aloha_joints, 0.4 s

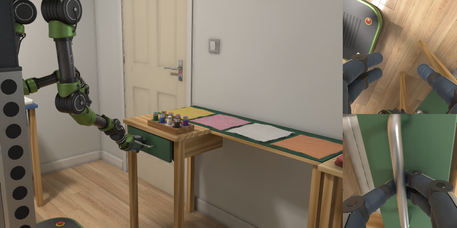R joints -24 -3 67 -23 -36 40, 559 -100 691, 96 -2 -29, 29 0 96, 0, tips 0 -3 142, 12 0 145, -12 2 144. L joints -12 -25 129 -21 -70 -147, 361 200 853, 0 0 -100, 94 34 0, 45, tips 0 32 146, 12 -30 147, -12 -30 147. Torso joints 644. Base. Camera -573 -1664 1337, 63 74 -24, 76 -65 0
[-0.207, -0.437, 2.255, -0.369, -1.221, -2.566, 0.36, 0.000, 0.032, 0.146, 0.012, -0.030, 0.147, -0.012, -0.030, 0.147, -0.415, -0.050, 1.165, -0.407, -0.621, 0.704, 0.00, 0.000, -0.003, 0.142, 0.012, 0.000, 0.145, -0.012, 0.002, 0.144, 0.644, 0.000, 0.000, 0.000]

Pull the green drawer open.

[-0.207, -0.440, 2.255, -0.369, -1.219, -2.565, 0.36, 0.000, 0.032, 0.146, 0.012, -0.031, 0.147, -0.012, -0.031, 0.147, -0.477, -0.145, 1.266, -0.445, -0.649, 0.786, 0.00, 0.000, 0.021, 0.126, 0.012, -0.021, 0.132, -0.012, -0.015, 0.134, 0.644, 0.000, 0.000, 0.000]
